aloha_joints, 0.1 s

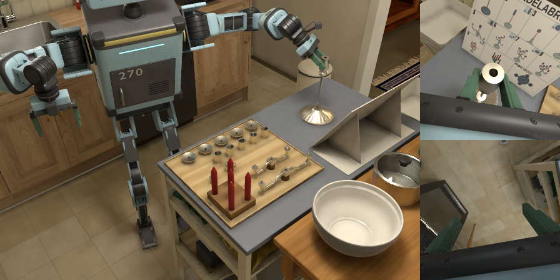R joints 134 72 -95 121 -74 101 -130, 379 -346 290, 0 0 -100, 0 100 0, 110. L joints 138 120 -103 121 50 -69 -137, 337 683 254, 57 51 -65, 65 -76 -2, 35. Torso joints 461. Base. Camera 1551 -259 1077, -73 26 -63, 37 93 -4
[2.404, 2.098, -1.806, 2.107, 0.874, -1.212, -2.399, 0.31, 2.334, 1.256, -1.657, 2.115, -1.294, 1.767, -2.260, 1.00, 0.461, 0.000, 0.000, 0.000]

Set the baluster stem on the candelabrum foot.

[2.407, 2.104, -1.826, 2.109, 0.860, -1.201, -2.394, 0.00, 2.331, 1.256, -1.659, 2.115, -1.295, 1.766, -2.261, 1.00, 0.461, 0.000, 0.000, 0.000]
